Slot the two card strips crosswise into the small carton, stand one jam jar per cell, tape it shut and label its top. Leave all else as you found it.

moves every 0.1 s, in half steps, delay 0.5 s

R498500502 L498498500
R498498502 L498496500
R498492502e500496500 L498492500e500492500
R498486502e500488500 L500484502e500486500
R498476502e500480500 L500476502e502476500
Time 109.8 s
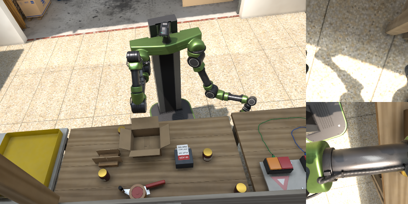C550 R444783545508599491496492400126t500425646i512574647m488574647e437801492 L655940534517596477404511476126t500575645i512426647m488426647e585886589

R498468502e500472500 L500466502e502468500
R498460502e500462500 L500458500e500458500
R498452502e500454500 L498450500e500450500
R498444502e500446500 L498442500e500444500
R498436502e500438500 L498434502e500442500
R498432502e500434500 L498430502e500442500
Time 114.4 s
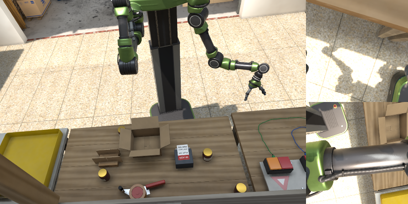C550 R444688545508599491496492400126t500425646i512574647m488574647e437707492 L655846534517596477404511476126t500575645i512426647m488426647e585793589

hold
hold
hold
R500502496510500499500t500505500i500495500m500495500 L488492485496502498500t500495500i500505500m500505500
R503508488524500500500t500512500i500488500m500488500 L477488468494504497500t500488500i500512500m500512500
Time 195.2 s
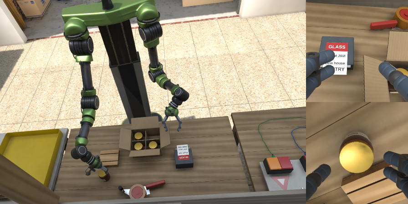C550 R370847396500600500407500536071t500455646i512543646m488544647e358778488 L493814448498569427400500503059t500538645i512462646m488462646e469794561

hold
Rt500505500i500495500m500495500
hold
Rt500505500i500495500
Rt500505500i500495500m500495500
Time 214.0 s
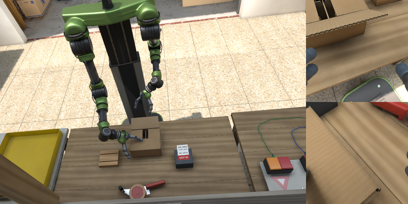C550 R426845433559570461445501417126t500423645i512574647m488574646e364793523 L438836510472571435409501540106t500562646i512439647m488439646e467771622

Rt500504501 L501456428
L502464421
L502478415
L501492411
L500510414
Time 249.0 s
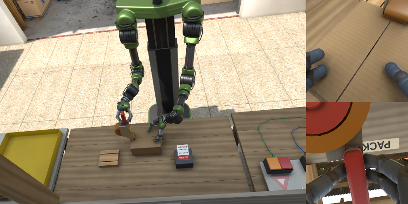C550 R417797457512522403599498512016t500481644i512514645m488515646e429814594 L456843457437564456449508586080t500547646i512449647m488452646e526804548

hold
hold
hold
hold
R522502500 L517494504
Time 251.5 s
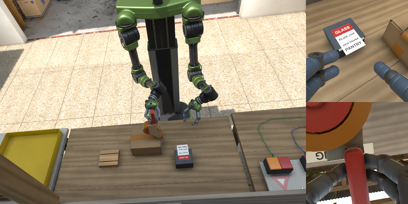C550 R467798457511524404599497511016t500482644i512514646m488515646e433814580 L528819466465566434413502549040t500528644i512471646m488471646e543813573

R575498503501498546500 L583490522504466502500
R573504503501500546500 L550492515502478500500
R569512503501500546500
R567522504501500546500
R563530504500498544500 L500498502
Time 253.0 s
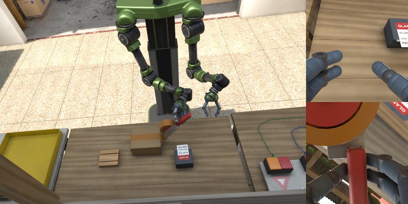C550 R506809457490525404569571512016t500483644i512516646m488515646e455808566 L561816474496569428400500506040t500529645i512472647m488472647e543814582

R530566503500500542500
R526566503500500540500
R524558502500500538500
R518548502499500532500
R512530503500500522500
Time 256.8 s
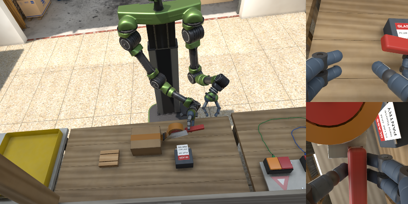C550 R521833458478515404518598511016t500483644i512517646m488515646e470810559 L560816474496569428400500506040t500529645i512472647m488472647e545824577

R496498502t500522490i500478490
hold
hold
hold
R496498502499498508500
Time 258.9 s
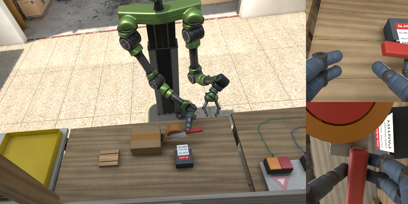C550 R519839458479510403499599511016t500482644i512518646m488514645e468811559 L560816474496569428400500506040t500529645i512472647m488472647e545824577

hold
hold
R490488501500500496500
R482476502499500486500
R474460503497500474500
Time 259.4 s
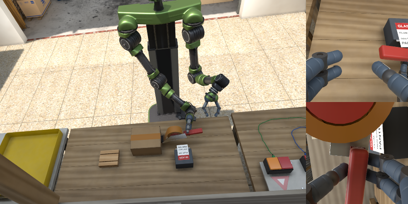C550 R519844458479510403499599511016t500482644i512518646m488514645e471809556 L560816474496569428400500506040t500529645i512472647m488472647e545824577

R468448503497500466500
R464440504496500460500
R464436502498500456500
R464436502498500456500
R464436502498500456500
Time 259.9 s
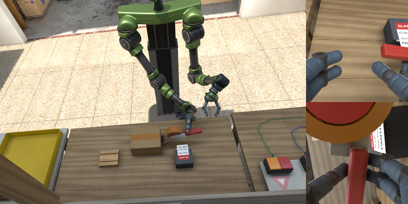C550 R518842457479511403504599511016t500482644i512518646m488514645e470809557 L560816474496569428400500506040t500529645i512472647m488472647e545824577

R458440502498500456500
R452444503498500456500
R448450503498500458500
R444452503498500458500
R444454503498500460500
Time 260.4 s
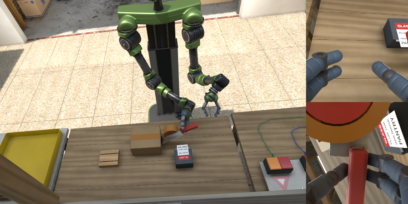C550 R512831457483516403533594509016t500483644i512518646m488514645e461815563 L560816474496569428400500506040t500529645i512472647m488472647e545824577

R444456503500500460500
R452462503501500468500
R458470502500502476500
R464480504
R470488503500502498500
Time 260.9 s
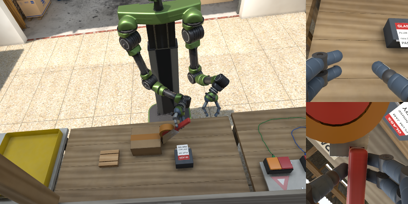C550 R502821457489520403560579509016t500483644i512518646m488514646e453819567 L560816474496569428400500506040t500529645i512472647m488472647e545824577

R472494503499500506500
R474498503499500510500
Ri500475488m500484494
hold
R492498503
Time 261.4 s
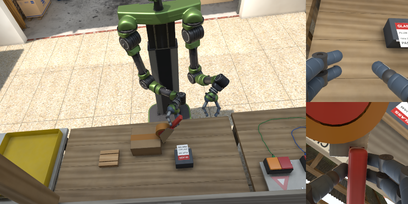C550 R494815457492522403575566509016t500482644i512517646m488514646e447821570 L560816474496569428400500506040t500529645i512472647m488472647e545824577

hold
hold
R516486502500500500500 L480496502500504500500
R532468501499500494500 L458494502498510500500
R536436500500500484500 L432490501498516500500
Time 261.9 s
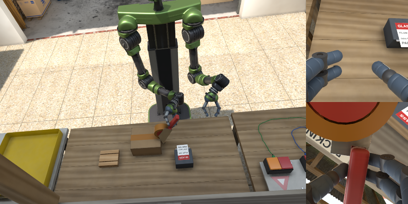C550 R491815457492521403573568509017t500482644i512519646m488513646e445822572 L560816474496569428400500506040t500529645i512472647m488472647e545823577

R524410502499500474500 L418490500498520500500
R502392504501500468500 L421490498498520500500
R480384502500500464500 L434490498498518500500
R451392495498504464500 L456492500
R424406485497508466500
R397436474497516472500
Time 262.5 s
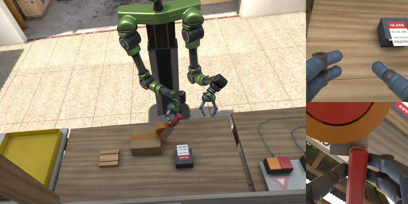C550 R495810457493522403577564509016t500482644i512518646m488514646e447821570 L554815474492569428401500511040t500529645i512472647m488472647e544824578

R378460466496522476500
R368480461496524480500
R361486459496526480500
R359490460496526482500
R359490460496528482500
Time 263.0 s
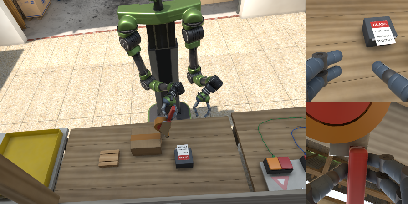C550 R488789455496523403590543507016t500482644i512518646m488514646e450820566 L543814473485568428402500520040t500529645i512472647m488472647e543824577

R359490458496528482500
R361490457496528482500
R361490457496528482500
R361488457496528482500
R359488458494528482500
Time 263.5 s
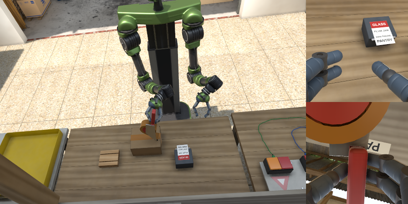C550 R462786447484523404595529491016t500482644i512517646m488514646e446820563 L543814473485568428402500520040t500529645i512472647m488472647e543824577

R359488458496526482500
R359490458496526482500
R361488457496526480500
R361488457496528480500
R361488457496528480500
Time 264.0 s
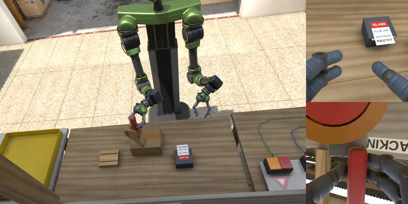C550 R434784438469523408595516472016t500482644i512517646m488514646e441818555 L543814473485568428402500520040t500529645i512472647m488472647e543824577

R361488457496528482500
R361488457496526482500
R361488457496526482500
R361488457496526480500
R363488459496526480500
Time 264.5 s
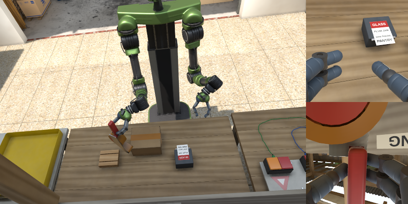C550 R406783428456526414589503455016t500482644i512517646m488514646e436814544 L543814473485568428402500520040t500529645i512472647m488472647e543824577

R370488461496526482500
R390488469496522484500
R415490476499516488500
R448492487499510492500
hold
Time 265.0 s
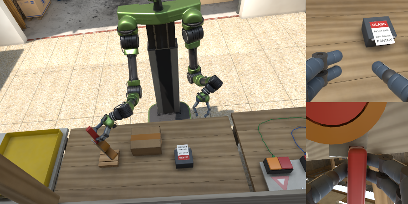C550 R378782419445530422579491440016t500482644i512517646m488514646e427805529 L543814473485568428402500520040t500529645i512472647m488472647e543824577

hold
hold
hold
R500494504500500498500
hold
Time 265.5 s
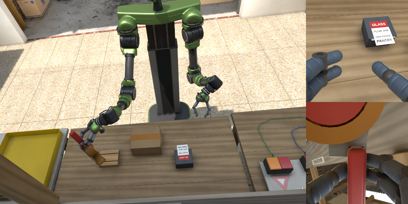C550 R359781413438535429570483431016t500482644i512517646m488514646e418794518 L543814473485568428402500520040t500529645i512472647m488472647e543824577

hold
hold
hold
hold
R504496504 L502500504
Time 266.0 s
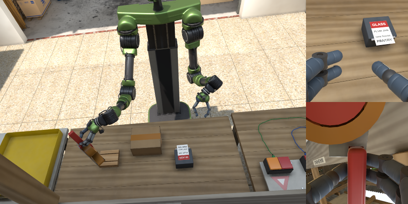C550 R358781413438535430569482430016t500482644i512517646m488514646e417793518 L543814473485568428402500520040t500529645i512472647m488472647e543824577

R506496503
hold
hold
L502498502
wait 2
B502500504
B507498515
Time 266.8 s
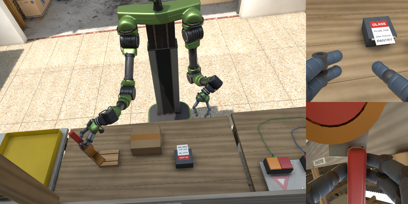C550 R358781413438535430569482430016t500482644i512517646m488514646e418794518 L543814473485568428402500520040t500529645i512472647m488472647e543824577

B514497531
B521495546
B527494558
B532494566
B534494571
B533494571
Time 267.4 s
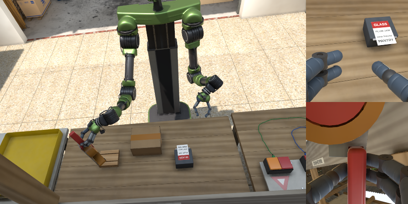C550 R363780408440535428571482432016t500482644i512517646m488514646e421793512 L546813474487568428402500517040t500529645i512472647m488472647e544824577

B530494567
B527495559
R499492508 B522496548
B515497533
B507498517
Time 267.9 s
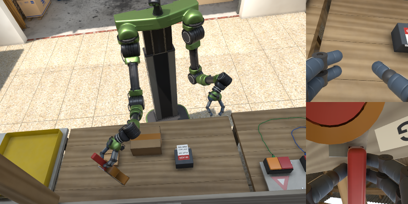C550 R410781369458535416585482450016t500482644i512517646m488514646e444793484 L573814475504568427400500495040t500529645i512472647m488472647e548824576

hold
hold
hold
hold
hold
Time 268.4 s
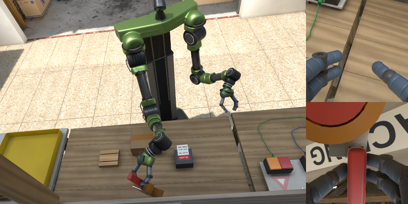C550 R451781349473535410592482465016t500482644i512517646m488514646e460794470 L593814481516568429403500478040t500529645i512472647m488472647e550824576

R491512515495500492500
R477524534488502485500
R461540554482502476500
R454550563475504470500
R450558567473504467500
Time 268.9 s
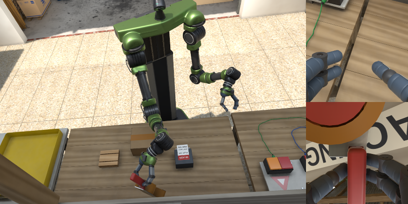C550 R452780349474535410592482466016t500482644i512517646m488514646e461794469 L594814482517568429403500477040t500529645i512472647m488472647e550824576

R451562569472504465500
R451562569472504465500
R451562569472504465500i500477489m500483492
R451562569470506465500
R454564569470510463500
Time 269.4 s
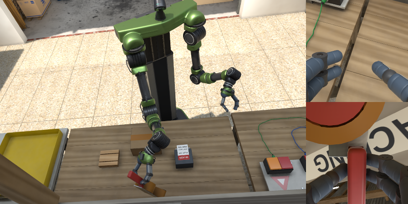C550 R448786355476530408589470467016t500482644i512517646m488514646e457801476 L594814482517568429403500477040t500529645i512472647m488472647e550824576

R460564566472518463500
R468564561474524460500
R477562552476532460500
R486560546478536462500
R494556543482540464500
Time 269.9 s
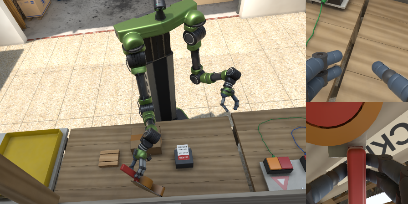C550 R438799368480518404578444473016t500482644i512516646m488514646e449814495 L594814482517568429403500477040t500529645i512472647m488472647e550824576

R498554544485542465500
R501552546489546467500
R503552548491548469500
R504550546495548470500
R506548544497550472500
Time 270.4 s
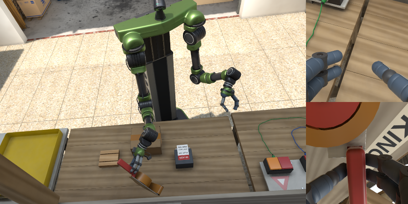C550 R431812379467507406556421474016t500482644i512516645m488514646e447820508 L594814482517568429403500477040t500529645i512472647m488472647e550824576

R508546539499550472500
R509544535501550472500i500480490m500482492
R511542529501550472500
R510540525501550472500
R510538519501550472500
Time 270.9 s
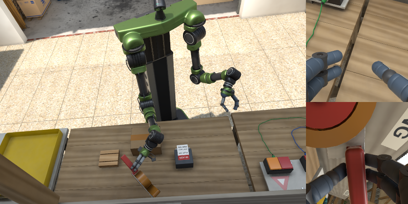C550 R431823388441511420528410467016t500482644i512515645m488515646e449820509 L594814482517568429403500477040t500529645i512472647m488472647e550824576

R512538515501548470500
R511536511501548470500
R511536507499548468500
R510536503497548468500
R512536501495548468500
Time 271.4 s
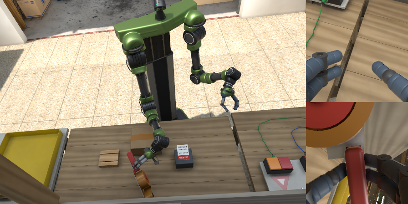C550 R432833395421524444499408462016t500482644i512515645m488515646e452817501 L594814482517568429403500477040t500529645i512472647m488472647e550824576

R514536497493548469500
R514536495491546469500
R511536491491546469500
R513536489489546467500
R513532485487546469500
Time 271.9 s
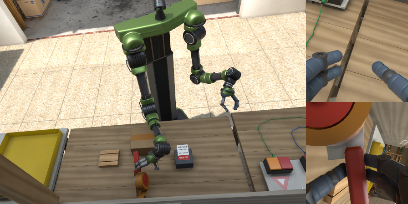C550 R434842397413541473468411467016t500482644i512515645m488515646e454811490 L594814482517568429403500477040t500529645i512472647m488472647e550824576

R512532483485546469500
R514530477483546470500
R513526473483546470500
R513522467481544472500
R513520467479544472500
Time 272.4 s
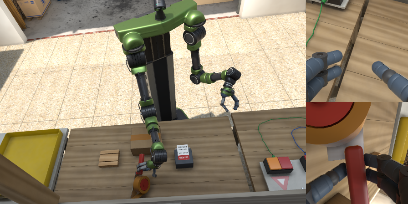C550 R437851396420560500440421488016t500482644i512515645m488515646e453803478 L594814482517568429403500477040t500529645i512472647m488472647e550824576

R513518469479544474500i500479491m500480491
R513518471478544476500
R514518477476546476500
R514520483474546478500
R515520488472546481500
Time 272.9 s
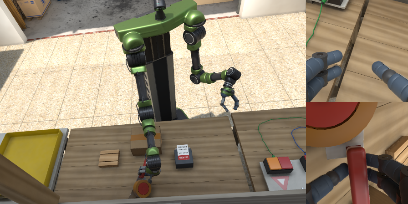C550 R440856391435575514427434515016t500483644i512516645m488515646e451798472 L594814482517568429403500477040t500529645i512472647m488472647e550824576

R513520491472544483500
R513518493472542485500
R514518495475540486500
R512516495477536490500t500521491m500479490
R510514497479532492500
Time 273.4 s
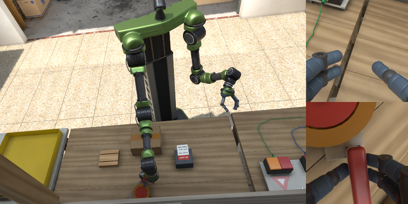C550 R443861386455587519426452547016t500483643i512516645m488516647e448797470 L594814482517568429403500477040t500529645i512472647m488472647e550824576

R510514497479530494500
R510512495480530496500
R510512495480530496500
R509512493480528496500
R508510495482526496500
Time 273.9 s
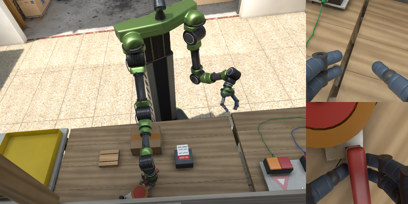C550 R446865383469594513439470574016t500483643i512516645m488516647e446802476 L594814482517568429403500477040t500529645i512472647m488472647e550824576

R508508495486522497500
R504504498490516499500
Rt500516494i500484494m500483493
Rt500506498i500495498m500494498
Rt500499500i500501500m500501500
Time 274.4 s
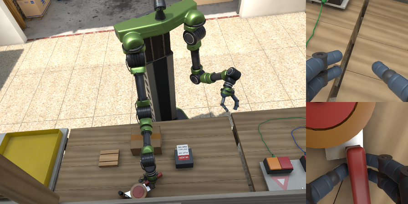C550 R448868382474597505455484588016t500483644i512516645m488516647e447806481 L594814482517568429403500477040t500529645i512472647m488472647e550824576

R500504504t500499499i500503500m500503500
Rt500498500i500504500m500504500
Rt500497500i500504500m500504500
Rt500488501i500511501m500512500
Rt500489501
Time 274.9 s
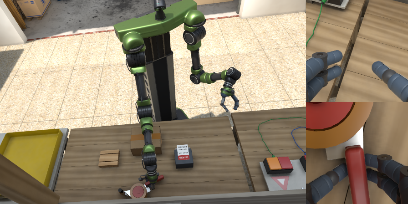C550 R449869381476597501464490593017t500482644i512515645m488516647e447808483 L594814482517568429403500477040t500529645i512472647m488472647e550824576

Rt500493501i500508501m500508500
hold
hold
hold
Ri500501500
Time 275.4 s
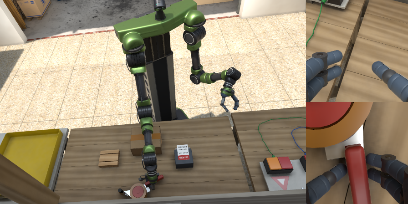C550 R449870381476597501465490593028t500476644i512521645m488522647e447808483 L594814482517568429403500477040t500529645i512472647m488472647e550824576

hold
R498498502
R498500502
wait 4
R504474502 L497506492499506494500t500495500i500505500m500505500
R510450503t500503500i500496500m500495500 L496514482499512486500
R518416502498498500500t500504500 L494524464497520474500t500495500i500505500m500505500
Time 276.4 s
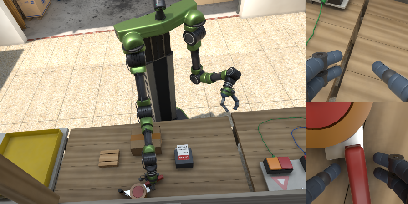C550 R449870381476597501465490593043t500469645i512530646m488530647e447808483 L594814482517568429403500477040t500529645i512472647m488472647e550824576

R520396504496494502500t500504500i500496500m500495500 L495534450498528464500t500495500i500505500m500505500
R517392508490478505500t500504500i500496500m500495500 L492544435498534454500t500494498i500505499m500505499
R509402513485462508500t500504500i500496500m500495500 L491552425497540446500t500498500i500502500m500503500
R500414516477446508500t500504501i500496501m500495500 L490556417496544442500t500493498i500506498m500506498
R494422519473436511500t500504501i500496501m500495500 L490558415496546440500t500502501i500499500m500499500
R492426519469432511500t500504500i500495500m500495500 L489558413496548440500t500502501i500499501m500499501
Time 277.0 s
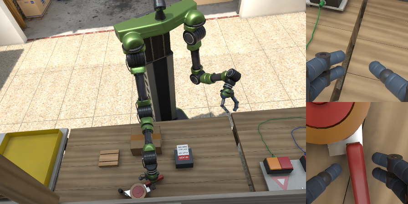C550 R450864381476597501464490593038t500472645i512527646m488527647e448808483 L594816479517567427402506482031t500524645i512477647m488476647e550824575

R492428519469430511500t500506500i500494500m500495500 L489558413496548438500i500498501
R492428517467428511500t500506500i500494500m500495500 L489558413498548438500
R490428517467428511500t500505500i500494500m500495500 L489558413498548438500
R490430517467428511500t500506500i500494500m500494500 L489558413498548440500
R490430517467428513500t500506500i500494500m500494500 L489558413496548440500
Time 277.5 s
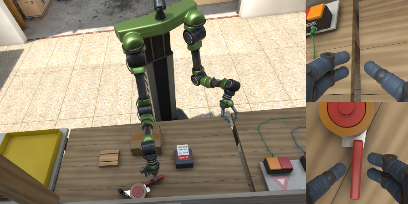C550 R452845383473595483442498581027t500477646i512522647m488520647e447812490 L592826464519559421408540507019t500518644i512482646m488482645e552823570

R488430517467428513500t500506500i500494500m500494500 L489556413496546440500
R488430517469430511500t500506500i500494500m500494500 L490556417496546440500
R489436515471436511500t500506500i500494500m500495500 L491550425497542446500
R491442513475444509500t500504498i500496498m500496498 L491544433497536452500
R493454511481456508500t500512494i500489495m500490495 L495534448498528462500
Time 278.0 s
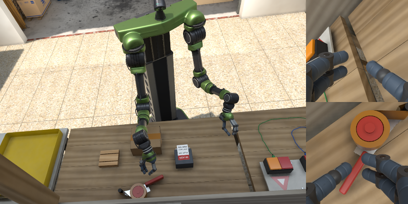C550 R450831385483586452410507544011t500485646i512514647m488513647e443817500 L590837446515550415439573532024t500521645i512480647m488480647e554821561

R495466509484468506500t500520489i500484492m500483492 L496526462499520472500
R497478506490480503500t500521487i500483491m500482491
Rt500514493i500489495m500488495 L499506492499506492500
Rt500506497i500495498m500494498
Rt500499500i500499500m500499500
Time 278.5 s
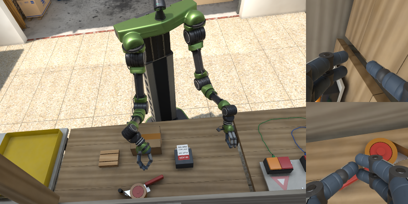C550 R449818387504573431400503498000t500494646i512506647m488505647e438818502 L589848429506543410483589542024t500521645i512480647m488480647e555817551

Rt500498500i500501500m500501500
Rt500499500i500501500
B498498500
B492494500
B484487500
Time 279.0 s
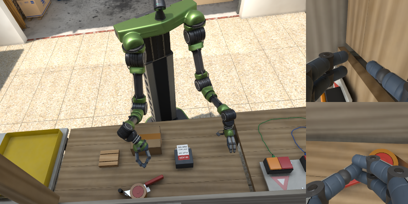C550 R448814388513568428401500483000t500498643i512502645m488502646e436817500 L588852424503542409498591542024t500521645i512480647m488480647e555816548

B476479499
Rt500501500 B468472499
Ri500499500 B461467499
B455463499
Rm500499500 B452459498
